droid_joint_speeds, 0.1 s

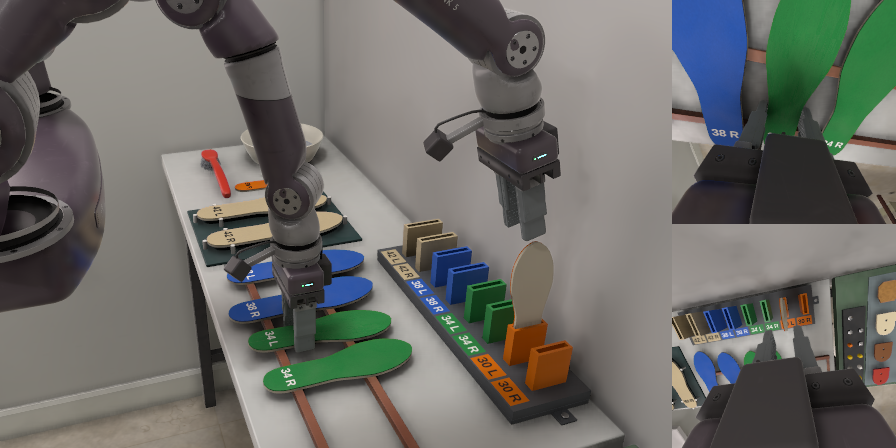R joints 1 41 26 58 0 41 0, 625 -198 237, 25 -1 -97, -1 -100 0, 28. L joints -34 52 37 74 1 16 33, 386 -35 21, 0 -1 -100, -1 -100 1, 46. Torso joints 807. Base. Camera 169 -790 598, 30 84 -46, 94 -34 0

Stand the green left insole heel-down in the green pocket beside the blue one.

[0.00, 0.00, 0.00, 0.00, 0.00, 0.00, 0.00, 0.70, 0.00, 0.00, 0.00, 0.00, 0.00, 0.00, 0.00, 0.57, 0.000, 0.000, 0.000, 0.00]
